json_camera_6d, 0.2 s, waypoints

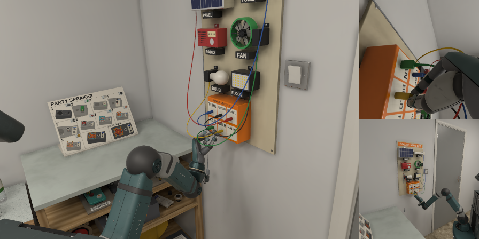R 142 59 1138, 76 -65 -3, -58 -70 42, 0, tips 14 37 125, 16 55 126, 6 44 65. Base. Camera 1454, -7 -93 -36
{"arm": {"position": [0.142, 0.059, 1.138], "rotation": [0.297, 0.300, 0.906, -0.577, -0.700, 0.421], "gripper": 0.000, "thumb": [0.014, 0.037, 0.125], "index": [0.016, 0.055, 0.126], "middle": [0.006, 0.044, 0.065]}, "base": [0.000, 0.000, 0.000]}

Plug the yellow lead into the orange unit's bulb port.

{"arm": {"position": [0.142, 0.059, 1.138], "rotation": [0.297, 0.300, 0.907, -0.576, -0.701, 0.421], "gripper": 0.016, "thumb": [0.015, 0.023, 0.124], "index": [0.015, 0.074, 0.126], "middle": [0.006, 0.043, 0.073]}, "base": [0.000, 0.000, 0.000]}
